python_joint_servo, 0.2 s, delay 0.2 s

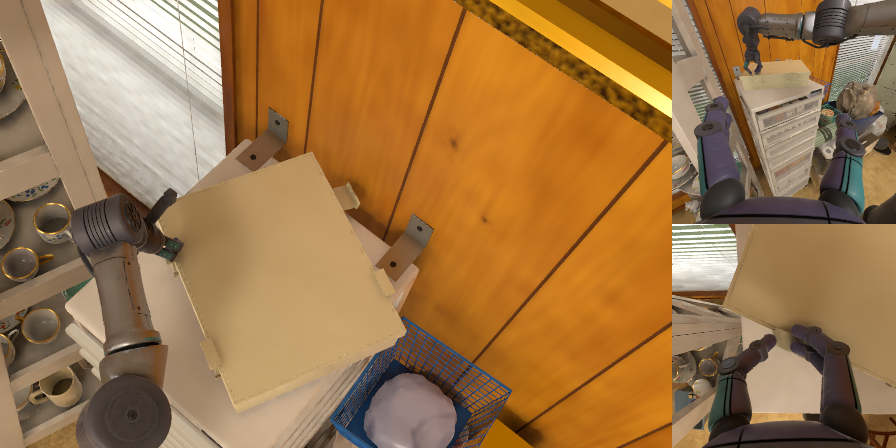R joints 84 23 112 36 51 82 -37, 524 -283 85, 31 -28 -91, -66 -75 0, 11, tips 0 -12 96, 8 11 97, -8 10 95. L joints 118 68 40 134 52 -22 -72, 283 71 161, 28 -96 -7, -95 -27 -14, 83, tips 0 50 96, 8 -49 97, -8 -49 97. Torso joints 536. Camera 58 -375 1032, 45 -14 -88, -10 -99 10
right.servo_j([1.469, 0.394, 1.951, 0.629, 0.889, 1.428, -0.648])
right.gripper.move(0.011)
right.move_thumb(0.000, -0.012, 0.096)
right.move_index(0.008, 0.011, 0.097)
right.move_middle(-0.008, 0.010, 0.095)
left.servo_j([2.063, 1.195, 0.693, 2.335, 0.906, -0.391, -1.253])
left.gripper.move(0.083)
left.move_thumb(0.000, 0.050, 0.096)
left.move_index(0.008, -0.049, 0.097)
left.move_middle(-0.008, -0.049, 0.097)
torso.move(0.536)

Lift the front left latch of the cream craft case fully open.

right.servo_j([1.456, 0.389, 1.948, 0.634, 0.888, 1.419, -0.633])
right.gripper.move(0.013)
right.move_thumb(0.000, -0.013, 0.096)
right.move_index(0.008, 0.012, 0.097)
right.move_middle(-0.008, 0.014, 0.098)
left.servo_j([2.061, 1.189, 0.697, 2.330, 0.910, -0.393, -1.252])
